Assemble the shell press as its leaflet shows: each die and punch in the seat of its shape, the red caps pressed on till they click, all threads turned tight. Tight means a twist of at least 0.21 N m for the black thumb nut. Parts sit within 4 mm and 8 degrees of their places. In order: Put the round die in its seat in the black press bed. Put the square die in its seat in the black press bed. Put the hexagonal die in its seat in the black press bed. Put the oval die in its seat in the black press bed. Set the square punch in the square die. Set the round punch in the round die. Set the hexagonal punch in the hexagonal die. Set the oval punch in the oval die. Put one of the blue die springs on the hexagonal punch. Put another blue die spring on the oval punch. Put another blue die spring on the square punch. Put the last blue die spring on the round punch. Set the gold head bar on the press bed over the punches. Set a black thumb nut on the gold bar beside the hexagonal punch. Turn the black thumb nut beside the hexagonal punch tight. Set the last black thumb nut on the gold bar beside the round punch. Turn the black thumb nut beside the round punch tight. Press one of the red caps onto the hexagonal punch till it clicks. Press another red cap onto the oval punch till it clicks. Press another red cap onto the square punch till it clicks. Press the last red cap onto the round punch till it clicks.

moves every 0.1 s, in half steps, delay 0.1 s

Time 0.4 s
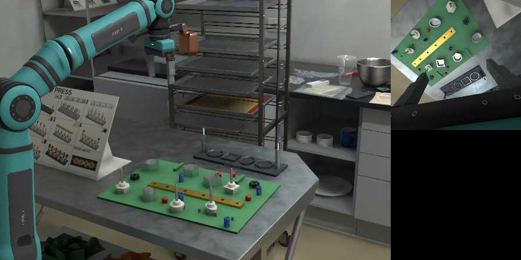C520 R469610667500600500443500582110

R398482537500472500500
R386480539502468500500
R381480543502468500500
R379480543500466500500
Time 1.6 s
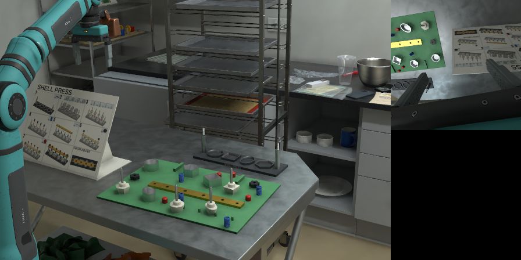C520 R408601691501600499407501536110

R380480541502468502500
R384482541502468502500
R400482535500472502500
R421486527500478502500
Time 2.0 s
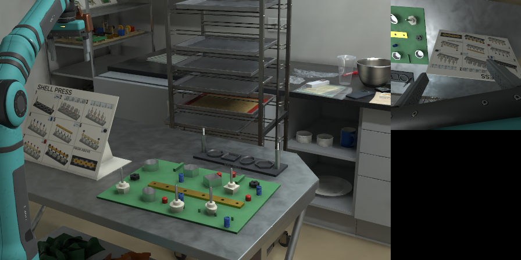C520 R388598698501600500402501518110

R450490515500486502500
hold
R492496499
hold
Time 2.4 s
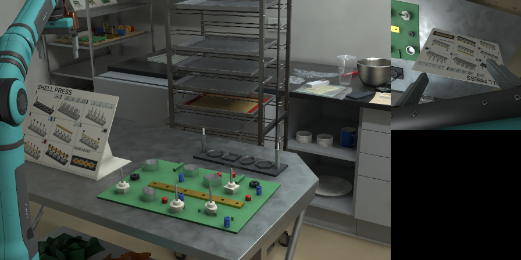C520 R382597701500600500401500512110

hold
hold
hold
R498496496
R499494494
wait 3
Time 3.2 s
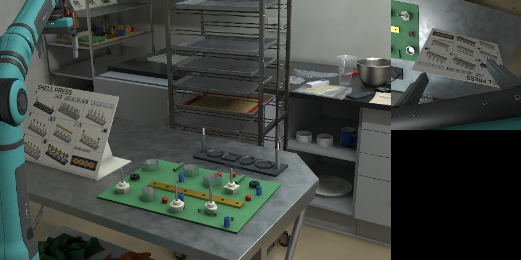C520 R382597700500600500401500512110

R519498494
R543500490
R580502485
R606508484
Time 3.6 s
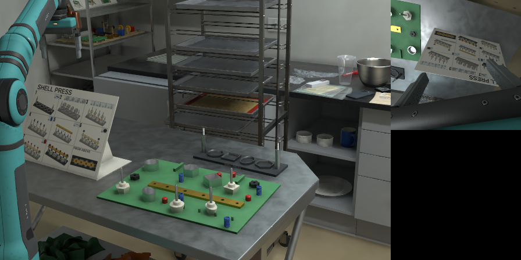C520 R387597700500600500401500512110

R624516482
R630524480500498498460
R631534478500496498460
R628544480500496498460
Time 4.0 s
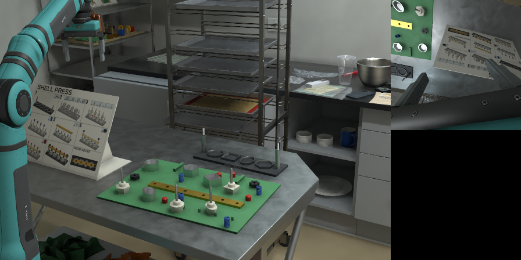C520 R408600697499600500401499511100

R624558482500498500479
R618570483500498498500
R608582482500498498500
R598592483
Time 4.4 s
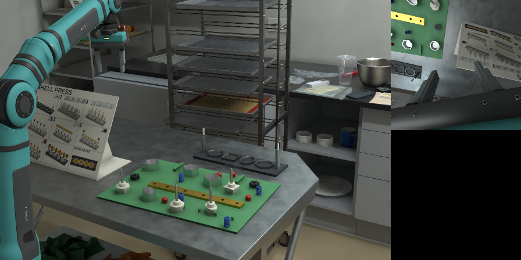C520 R431613694499600500400499510068

R588602484500498498500
R578612487
R567618488500498500500
R557624489500498500500
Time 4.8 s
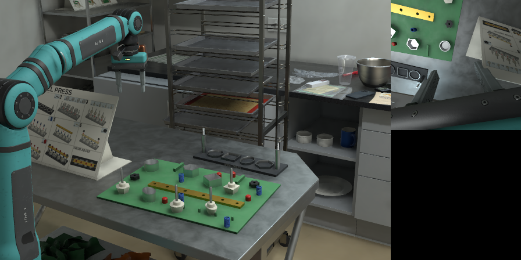C520 R446632692500600500400500509068

R547626490
R539630492500496498500
R529632493
R523634494
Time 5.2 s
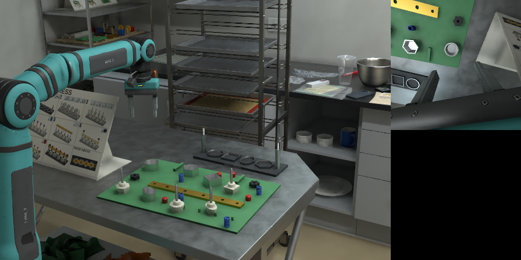C520 R453655691500600499400500507068

R515632495
R511624495502498500500
R506602497
R502576496
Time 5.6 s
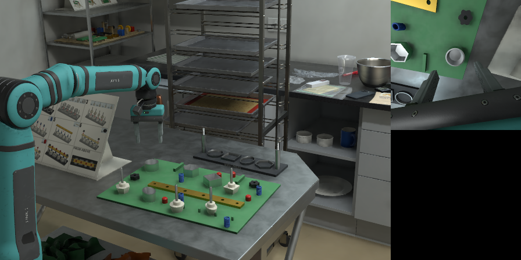C520 R455677691500600500400500506068

R500542498
R498518498
hold
hold
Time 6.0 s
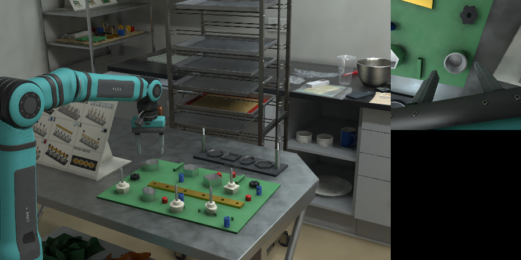C520 R455683691500600500400500506068

hold
R502510498
R502524500500500498500
R502542500
R500548500
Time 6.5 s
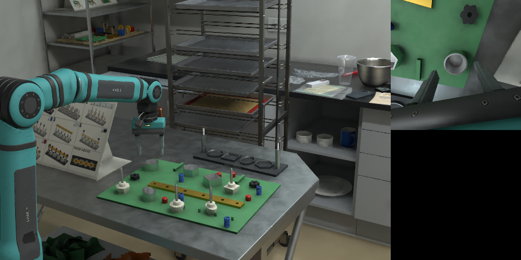C520 R456686691500600500400500506068

R500544498
R500534498
hold
R498506498
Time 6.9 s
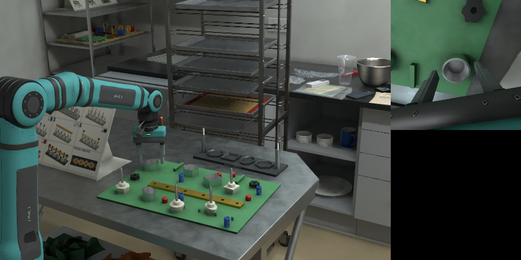C520 R456693691500600500400500506068

hold
R498498498500500500460
R500498498500500500460
R500498498500500500460
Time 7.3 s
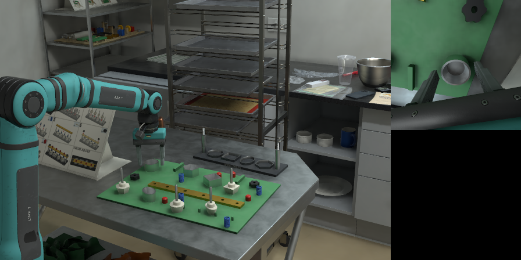C520 R456694691500600500400500506053

R500496496500500500490
R500496496500500500490
R500496498500500500490
hold
R498498498
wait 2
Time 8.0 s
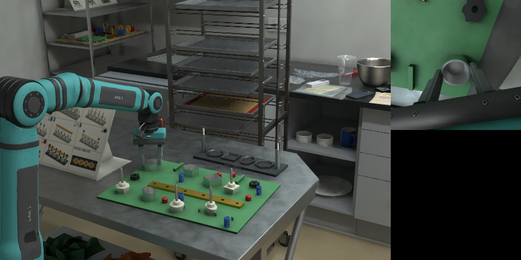C520 R456694691500600500400500506051

hold
hold
R500478498
R504456498
R526430496500496500500
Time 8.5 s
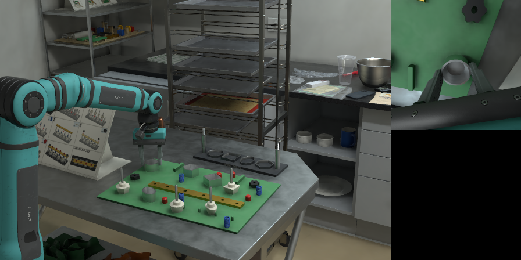C520 R456692691500600500400500506051

R553418497500492500500
R589432496500490500500
R613454497500488500500
R628478502500486500500
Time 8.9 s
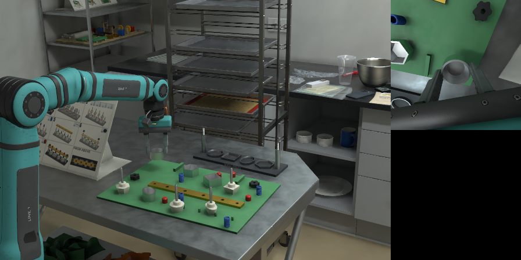C520 R463681691500600500400500502051

R632490510500484500500
R628496530500484500500
R622498548500484500500
R612498567500486498500
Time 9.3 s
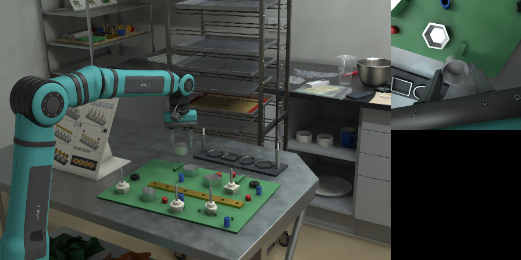C520 R488679694499600500400499492051

R601500582500486498500
R590504591500486498500
R582512590500486500500
R562522570
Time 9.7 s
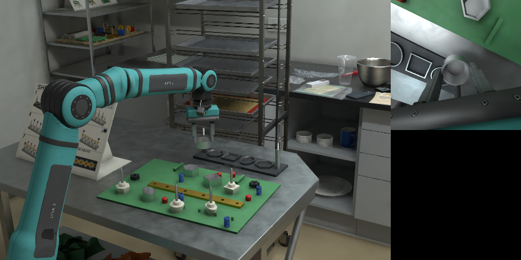C520 R504679706500600499401500485051

R542528546502494500500
R520520522
hold
hold
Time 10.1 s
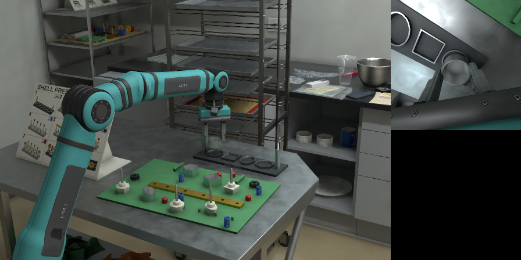C520 R513684717500600500402500480051

hold
R498514498
R500528498
R500536500
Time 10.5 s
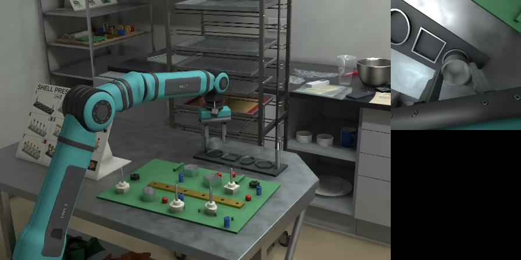C520 R513686717500600500402500480051

R500532500
R498526498
R498520496
R500512498
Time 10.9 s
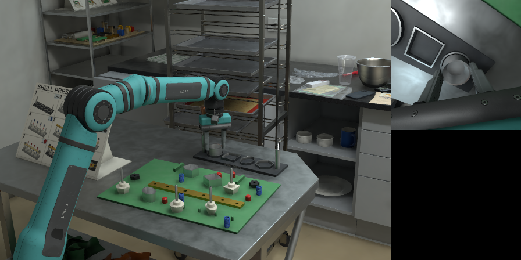C520 R513692717500600500402500480051

R500504498
hold
hold
R498500498500500500510
R498500498500500500508
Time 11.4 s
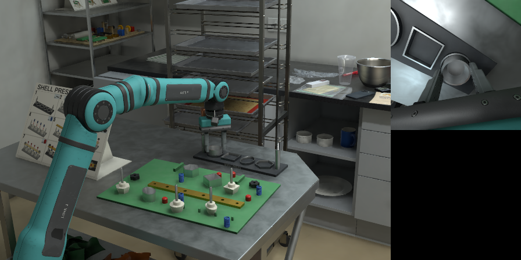C520 R513693717500600500402500480052

hold
hold
R500484496
R501466494
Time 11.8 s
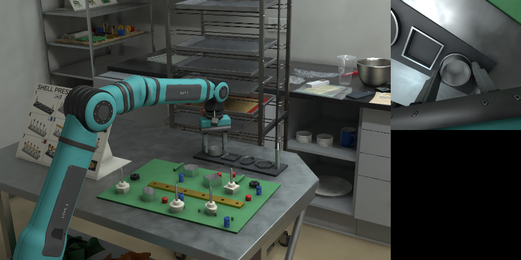C520 R513693717500600500402500480059

R498446476500498500500
R495432443500494500500
R493432407500488500503
R491446381500486500500
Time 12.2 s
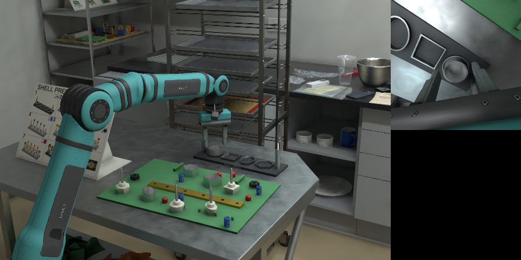C520 R513683709500600500403500477059

R489466366500484500500
R489482360500484500500
R489492360500484500500
R489496358500484500500
